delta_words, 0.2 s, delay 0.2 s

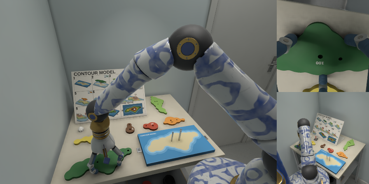R -131 514 374, 0 100 0, -99 0 15, 94, tips 0 -56 147, 44 22 146, -52 30 147. Base. Camera 529, 0 46 89, 100 -1 0

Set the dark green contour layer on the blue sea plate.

R right 1 up 11 close 15t500519498i477494497m529483496 B500500500
